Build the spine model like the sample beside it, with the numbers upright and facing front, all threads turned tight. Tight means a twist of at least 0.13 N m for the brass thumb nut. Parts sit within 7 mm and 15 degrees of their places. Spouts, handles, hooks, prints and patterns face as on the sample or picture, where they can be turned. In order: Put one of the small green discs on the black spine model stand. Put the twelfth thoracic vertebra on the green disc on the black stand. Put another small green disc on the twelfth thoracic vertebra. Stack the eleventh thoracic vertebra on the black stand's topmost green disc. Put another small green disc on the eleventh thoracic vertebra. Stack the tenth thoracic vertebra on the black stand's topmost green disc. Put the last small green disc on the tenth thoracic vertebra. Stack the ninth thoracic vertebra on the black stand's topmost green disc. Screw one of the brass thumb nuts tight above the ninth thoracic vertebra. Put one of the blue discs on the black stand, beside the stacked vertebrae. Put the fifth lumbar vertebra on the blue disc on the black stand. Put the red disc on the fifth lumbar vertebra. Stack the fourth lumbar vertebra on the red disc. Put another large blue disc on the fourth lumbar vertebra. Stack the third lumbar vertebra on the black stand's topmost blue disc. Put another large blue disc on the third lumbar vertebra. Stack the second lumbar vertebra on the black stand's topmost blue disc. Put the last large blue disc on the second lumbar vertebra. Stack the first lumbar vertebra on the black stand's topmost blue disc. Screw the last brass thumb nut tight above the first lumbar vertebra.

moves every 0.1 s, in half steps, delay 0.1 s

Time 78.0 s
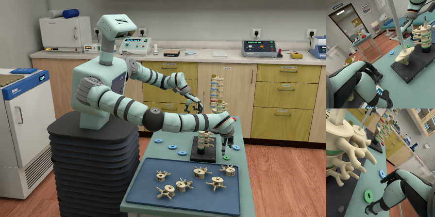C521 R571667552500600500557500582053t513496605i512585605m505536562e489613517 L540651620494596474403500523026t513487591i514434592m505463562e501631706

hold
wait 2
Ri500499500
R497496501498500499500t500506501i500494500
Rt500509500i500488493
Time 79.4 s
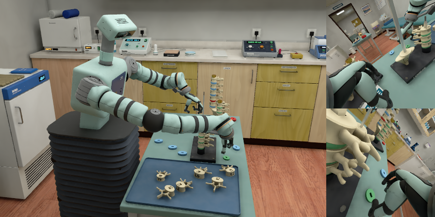C521 R571672552500600500557500582026t513513591i514565591m505536562e490615519 L540651620494596474403500523026t513487591i514434592m505463562e501631706

R497538501
R496532500
R496520500
R497510498
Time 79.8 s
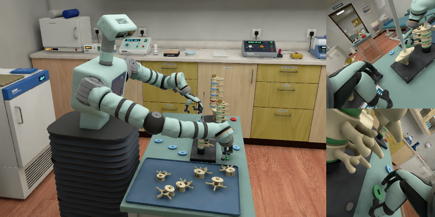C521 R572679552500600500557500582025t513513590i513566592m505536562e490619522 L540651620494596474403500523026t513487591i514434592m505463562e501631706

R496504500
hold
hold
Rt501505500i501495500
R496498500501500503500t501510500
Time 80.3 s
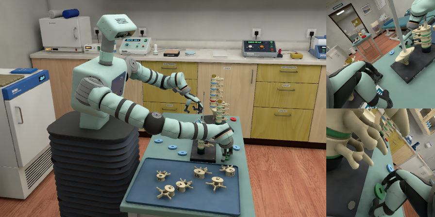C521 R572680552500600500557500582025t513514590i513565591m505536562e490619523 L540651620494596474403500523026t513487591i514434592m505463562e501631706

hold
Ri500495500
Rt500499500i500498500
Rt499496499i500496499m500500499
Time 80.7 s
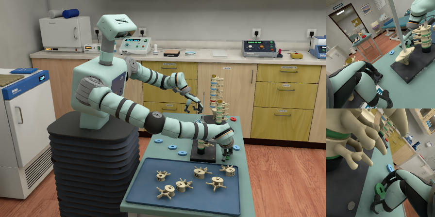C521 R571680553499600501557500582015t514521591i514561591m505536562e490619524 L540651620494596474403500523026t513487591i514434592m505463562e501631706

Rt500500499i501493498m500500497
R497494498t500506498i501491497
R497478501499502497500t501507498i501494498m500500497
R496456502499504497500t501511497i501491498m500500497
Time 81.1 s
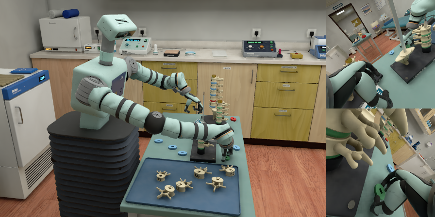C521 R572678552499600500557500582015t513519590i514557590m505536560e490619522 L540651620494596474403500523026t513487591i514434592m505463562e501631706

R492424502498514499500e493460452
R486398504498526499500m500500497e488438437
R472390505500536500500
R459390504502540501500i502490496m500500497
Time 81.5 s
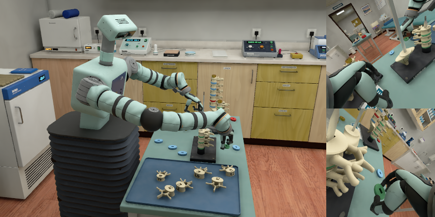C521 R569659553500600499571501570015t513520591i514558592m505536556e486606508 L540650620494596474403500523026t513487591i514434592m505463562e501631706

R440402504502542501500
R424412507502540501500
R420422514502534501500t502510496m500501498
R423434520500528500500
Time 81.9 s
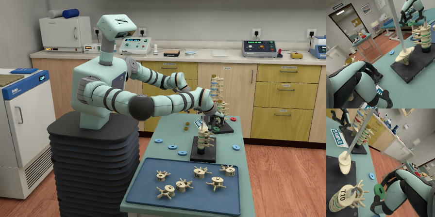C521 R552638555501600500590499544015t514520591i515558592m505537554e477589496 L540650620494596474403500523026t513487591i514434592m505463562e501631706

R436454523500522500500
R451476518501516503500
R470496512501508503500
R487510506
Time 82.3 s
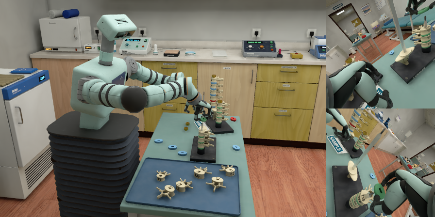C521 R543634559500600500594500534015t514520591i515558592m505537553e474583493 L540651620494596474403500523026t513487591i514434592m505463562e501631706

R494510503
hold
hold
hold
R500498500500504500500
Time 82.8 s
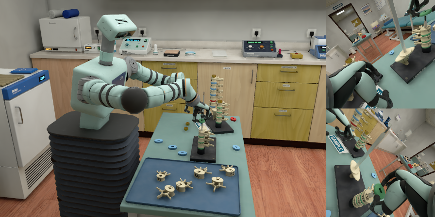C521 R543635559500600500594500535015t514520591i515558592m505537553e474584493 L540650620494596474403500523026t513487591i514434592m505463562e501631706

R501500498498510499500
R501504498498510499500
R498506499
R498506499
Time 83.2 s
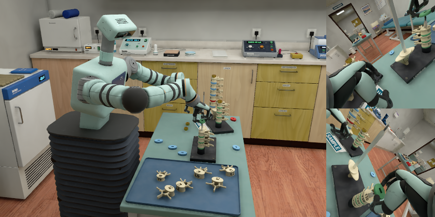C521 R543637559500600499596500529015t514520591i515558592m505537553e475584494 L540651620494596474403500523026t513487591i514434592m505463562e501631706

R498506499
R498506499
R497506501
R497504501
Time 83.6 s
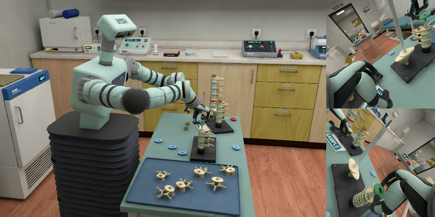C521 R543639559500600499596500529015t515520591i515558592m505537553e475586494 L540650620494596474403500523026t513487591i514434592m505463562e501631706

hold
hold
hold
R498504499502500501500
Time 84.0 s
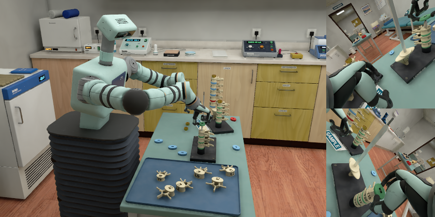C521 R543639559500600499596500529015t515520591i515558592m505537553e475586494 L540651620494596474403500523026t513487591i514434592m505463562e501631706

R498510499506500501500
R498508499514500504500
R498504499519500507500
R498512499516500505500
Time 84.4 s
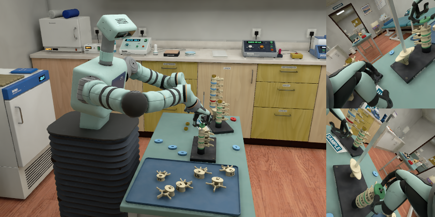C521 R543641559497600509596500529015t515520591i515558592m505537553e474589492 L540651620494596474403500523026t513487591i514434592m505463562e501631706

R498522499510500503500
R498522499
R497518501
R497508501
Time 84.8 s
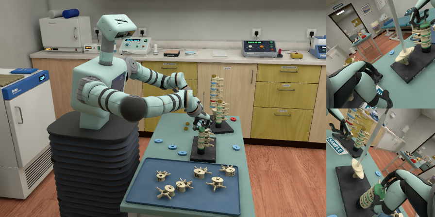C521 R543647559495599513596501529015t515520591i515558592m505537553e473592492 L540651620494596474403500523026t513487591i514434592m505463562e501631706

hold
hold
Rt500505498i500495498 L495504504504510498500t500499499i500501499
R498498499503500499500t500499500i500499500 L493514512509522496500t500496499i500504499m500500499
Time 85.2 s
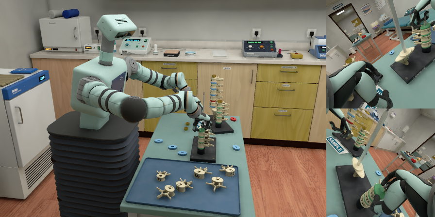C521 R543647559495599513596500529015t515520591i514558591m505537553e473592492 L539652621493597477404500528026t513487591i514435591m505463562e501631706

Ri500501500e502496501 L486526524516540493500t500498500i500502500m500501500
Rt500498500i500502500 L477534535521554491500t500498500i500502500m500500499
Rt499498500i500502500 L472534537521562487500t501495499i501505499m500500498
R498494499t499497500i500503500 L470528531520564486500t500501500i500501500m500500501
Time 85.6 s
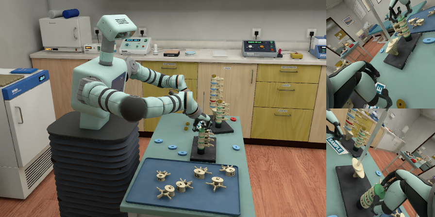C521 R543647559496599514596500529018t515518591i514560592m505537553e473591491 L535659627495600492420500560021t513484590i514438591m505463561e495630714

R497484494498496499500t498493500i499507500m500499503 L475522520513558489500t500497499i500504499m500500499
R494476483498488499500t499495500m500500505 L481518510507548492500t500501501i500498501m500500501
R487486458497468501500m500500506 L487518502503530495500i500498501e488510500
R479500432496448500500m500500505 L494516499501514498500m500500501e491516495
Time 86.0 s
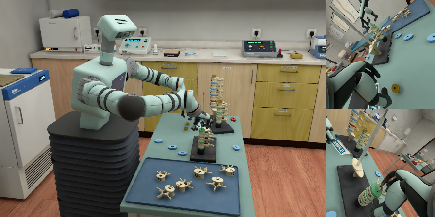C521 R542644554494599512591501541027t513512591i513566592m505537557e470590489 L531664631500600500446500584020t514483591i514439591m505463562e491629718

R469514422497438498500m500500505 L495508497t500501500
R457526422498432496500
R443530435496428495500
R427530451495428493500
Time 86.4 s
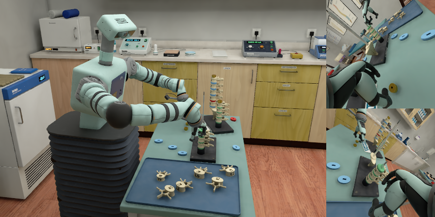C521 R533649537492600506560500580027t513512591i513567592m505537562e460596482 L531665630500600500447500585021t514484591i514437592m505463562e490630717

R416528465495428493500
R410524471497428494500
R415520471498426496500
R422516471498422496500 L499498502
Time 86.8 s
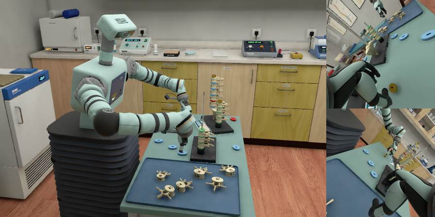C521 R515655530497600501510500600027t513512591i513567592m505537562e451599478 L531665630500600500447500585021t514484591i514437592m505463562e490630718

R433514464499420497500
R442514457498418499500
R451512453498418499500
R458512453500422500500
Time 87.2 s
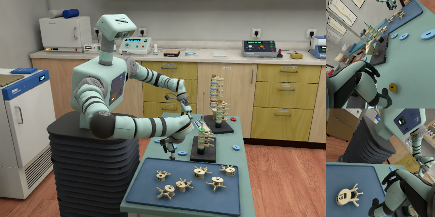C521 R502659520500600500451500587027t513512591i513567592m505537562e449601478 L531665630500600500447500585021t514484591i514437592m505463562e490630718

R465512457499432502500
R474514464497444501500
R484514477497462501500
R490512485497478501500
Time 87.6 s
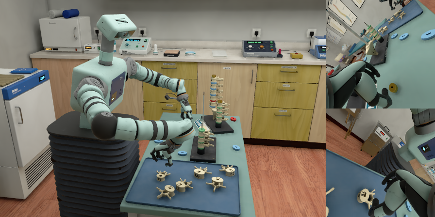C521 R497662512500600501420499560027t513512591i513567592m505537562e451602478 L531665630500600500447500585021t514484591i514437592m505463562e490630718

R494506494498490499500
hold
hold
hold
hold
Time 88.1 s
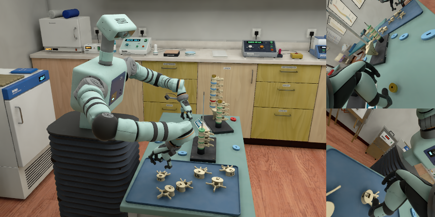C521 R496663512500600500417500556027t513512591i513567592m505537562e451602478 L531665630500600500447500585021t514484591i514437592m505463562e490630718

L498498499
R499496502
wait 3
Lt500502503i499497504
Lt500508510i498489511
Lt501518513i499480512
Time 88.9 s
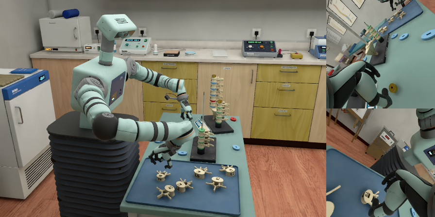C521 R496663512500600500417500556027t513512591i513567592m505537562e451602479 L531665630500600500447500585023t514485592i513436594m505463562e490630717

Lt501522510i500478507
Lt501518504
Lt499510500i501494500
Li500498500
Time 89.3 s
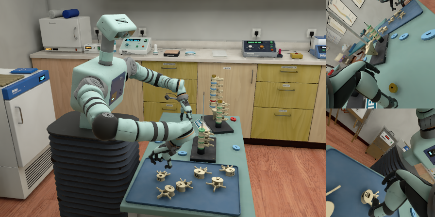C521 R496663512500600500417500556027t513512591i513567592m505537562e451602479 L531665630500600500447500585058t514508604i513412604m505463562e490630717

Lt498502499
Lt499502500
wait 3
Ri500500501
Rt501497506i499505507
Rt501490512i499513512
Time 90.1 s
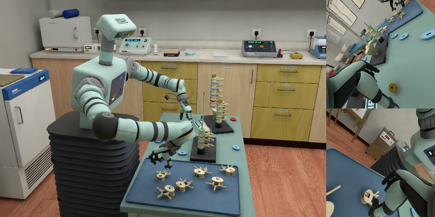C521 R496663512500600500417500556028t513512592i513568594m505537562e451602479 L531665630500600500447500585061t513511603i513411604m505463562e490630717

Rt502482512i499516511
Rt500480507i501516505
Rt500486502i501509501
Rt498493500i501505500
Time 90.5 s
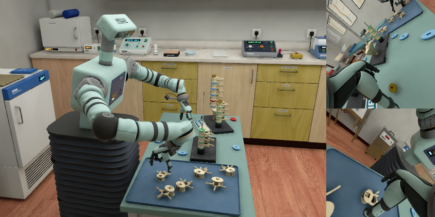C521 R496663512500600500417500556058t514492604i513587604m505537562e451602479 L531665630500600500447500585061t513511603i513411604m505463562e490630717

hold
hold
hold
R499510502t500506501i500495501 L500496500499500502500t500490501i500505501
R498522499t500511501i500489501 Lt500484501i500511501
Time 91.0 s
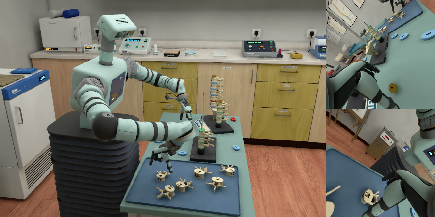C521 R496663512500600500417500556061t513490603i513589604m505537562e451603479 L531665630500600500447500585061t513510603i513411604m505463562e491630717

R498534499t500515501i500489501 Lt500485501i500513501
R497540501t500513500i500488500 L497500501t500488500i500514500
R497530501t500511500i500487500 L497510501t500488500i500513500
R498516499t500502500i500495500 L496520502501500498500t500493500i500513500
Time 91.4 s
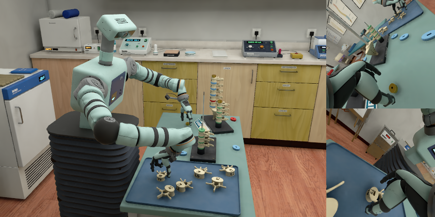C521 R496672512500600500417500556038t513505605i513575605m505537562e452608480 L531666630499600500447500585036t513494604i513427605m505463562e490631717

R499506502t500509500i500490500m500500499 L496530502t500494500i500506500
Rt500504500i500497500m500500501 L497538501i500504500
Rt500506500i500494500m500499500 L499530502i500502500
Rt500499500i499500500m500500501 L499518502t500501500i500500501
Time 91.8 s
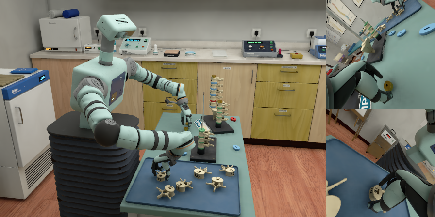C521 R496673512500600500417500556027t513512605i513566605m505537562e452609480 L531674630500600500447500585024t513486605i513436605m505463562e488635717

Rt499500500i500501500 Lt500496500i500505500
Lt500498500i500501500
Ri500501500 Lt500494499i500506499
Lt500499500i500499500
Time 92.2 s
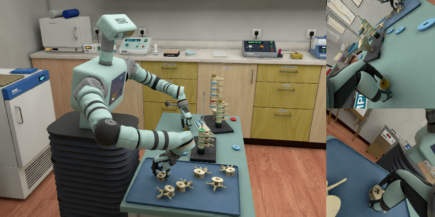C521 R496673512500600500417500556027t512512605i513566605m505537563e452609480 L531675630500600500447500585019t513483604i513439605m505463562e487635716

Rt501503500i500497500
R498498499499500502500t500505500i500495500 Lt500502500
R497498501497500501500 Lt500501500
Rt500505500i500495500
Rt500505500i500495500 L497498501
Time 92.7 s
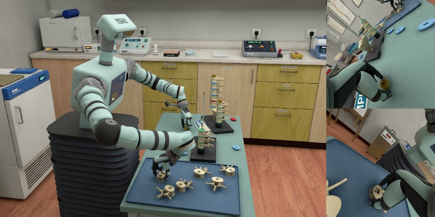C521 R496673512500600499417500556020t512516605i513562605m505537563e452609480 L531675630500600500447500585021t513484604i513438605m505463562e487635716

Ri500495500
Rt501505499i501495499m500500499
Rt501512497i501488497m500500497
R500494500t501518495i502483495
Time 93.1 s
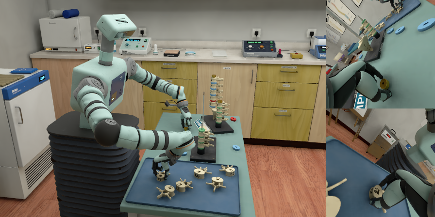C521 R496673512500600499417500556018t513518605i513560605m506537562e452609480 L531675630500600500447500585021t513484604i513438605m505463562e487635716

R502480501500502500500m500500497
R506460506503508499500t501518495i502482495m500500497
R519436518503526499500
R533420531500544500500m500500497
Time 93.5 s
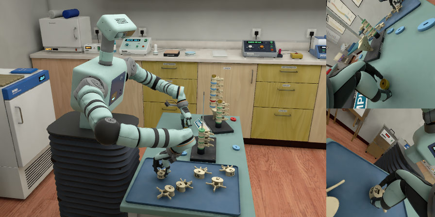C521 R498668513500600500421500561017t512519604i512559605m506537558e452604479 L531675630500600500447500585021t513484604i513438605m505463562e487635716

R544420544500554500500e515462502
R548424553500560500500
R547430562500562500500i503482495m500500498
R548434569501560498500
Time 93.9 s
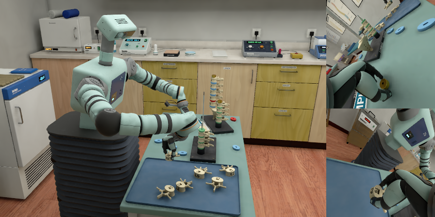C521 R508651523500600499453501588017t512519604i512559605m506537556e455597480 L531675630500600500447500585021t513484604i513438605m505463562e487635716

R549438575501556498500
R552440579501554498500m500500498
R560444579501552498500
R567448576501550498500
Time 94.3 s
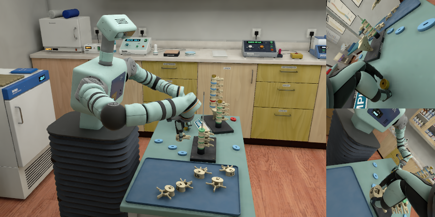C521 R519638539499600499494501600017t512519604i512559605m506537554e462593483 L531675630500600500447500585021t513484604i513438605m505463562e487635716

R573452570501548498500e553476536
R576458565502546497500e555474541
R569470556502538497500
R557486542501530498500
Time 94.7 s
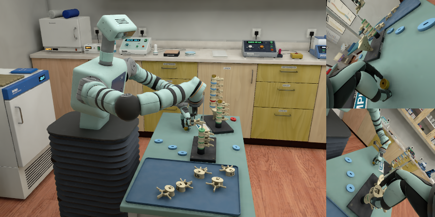C521 R536628554499600500529500596017t512519604i512559605m506537553e473587492 L531675630500600500447500585021t513484604i513438605m505463562e487635716

R536502526499520497500
R516512512499510497500
R503510502
hold
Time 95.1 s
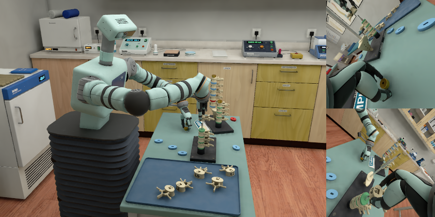C521 R543629559499600500540501591017t512519604i512559605m506537553e477588495 L531675630500600500447500585021t513484604i513438605m505463562e487635716

hold
hold
R500500500502506501500
R501504498503510502500
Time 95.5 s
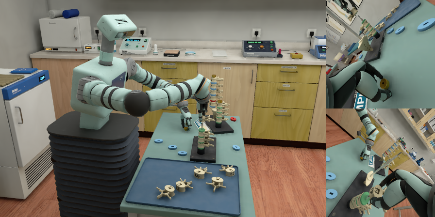C521 R543630559499600501543500590017t512519604i512559605m506537553e476588495 L531675631500600500447500585021t513484604i513438605m505463562e487635716

R499508497
R497508498500502500500
R497506501
R497506501
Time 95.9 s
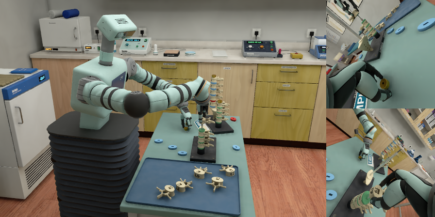C521 R543632559499600501545500589017t512519604i512559605m506537553e476589494 L531675630500600500447500585021t513484604i513438605m505463562e487635716

R498508499
R498508499
R497506501
R497506501
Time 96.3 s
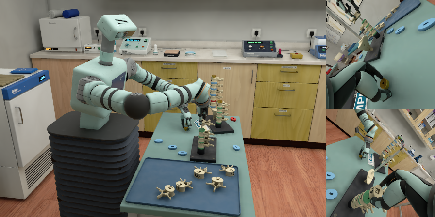C521 R543634559499600501545500589017t512519604i512559605m506537553e476590494 L531675630500600500447500585021t513484604i513438605m505463562e487635716

R498506499
R498506499
R498508499
R498508499
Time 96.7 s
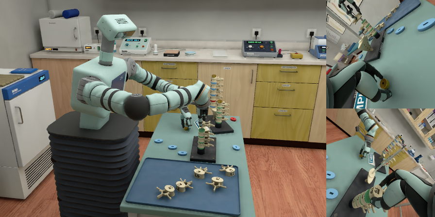C521 R543636559499600501545500589017t512519604i512559605m506537553e476592494 L531675630500600500447500585021t513484604i513438605m505463562e487635716

hold
R499498502
hold
hold
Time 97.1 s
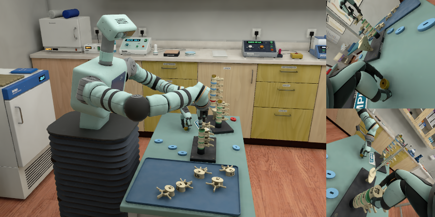C521 R543637559499600501545500589017t512519604i512559605m506537553e476592494 L531675630500600500447500585021t513484604i513438605m505463562e487635716

R498502499
R498508499
R497510501
R497508501
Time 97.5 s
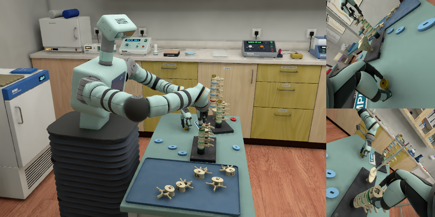C521 R543639559499600501545500589017t512519604i512559605m506537553e476593494 L531675630500600500447500585021t513484604i513438605m505463562e487635716

hold
hold
hold
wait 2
R497498498
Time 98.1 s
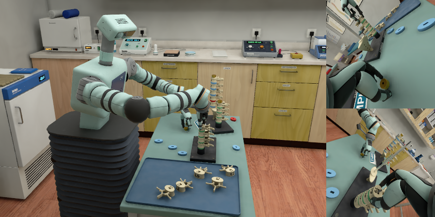C521 R543640559499600501545500589017t512519604i512559605m506537553e476594494 L531675630500600500447500585021t513484604i513438605m505463562e487635716

hold
hold
hold
R498496499501500503500t500509498i501491498 Lt500495500i500505500
Rt501500500i500499500 L500498500499500502500
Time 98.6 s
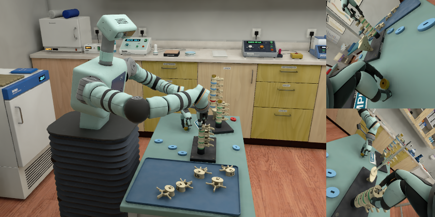C521 R543640559498600501545500589017t512519604i512559605m506537553e476594494 L531675630500600500447500585021t513484604i513438605m505463562e487635716

Rt500499500i500501500 Li500505500
Rt500498500i500501500 Lt500496500i500506500
Rt500498500i500502500 Lt500496500
R497494501t500497500i500502500 L497494498i500503500
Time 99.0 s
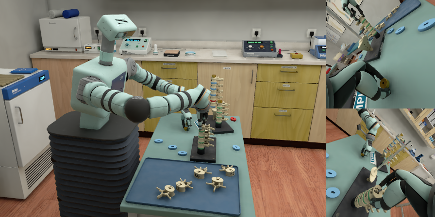C521 R543640559497600501545500589020t512517604i512562605m506537553e476594494 L531675630499600500447500585013t513479604i513444606m505463562e487635716

R494482499t500496500i500504500 L496480491501498498500t500497499i500504498
R490468494t500497500i500503500m500500502 L498464480501492498500t501491497i502511496m500500498
R475462479500502500500m500500505 L495448453501478498500t501485495i502517494m500500497
R459468462502506504500 L493436424500464500500t501483495
